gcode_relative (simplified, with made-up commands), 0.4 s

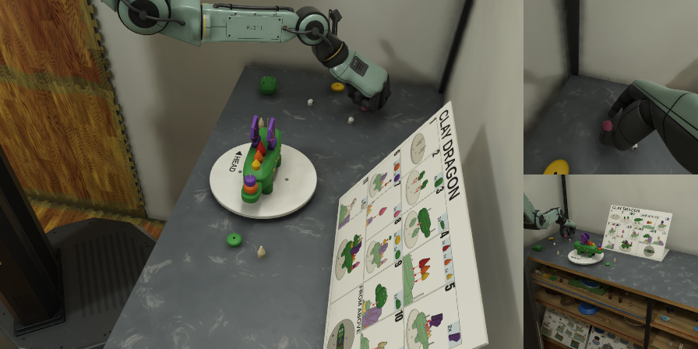R 822 -164 30, 26 22 -94, 64 -77 0, 20, tips 20 29 149, 20 83 150, 8 52 89, -13 49 80. Base. Camera 251 -992 715, 24 68 -69, 94 -34 -1

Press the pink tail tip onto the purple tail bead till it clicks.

G91 G1 X-0.3 Y0.4 Z-7.9 A0.0 B0.0 C0.0 S19.8
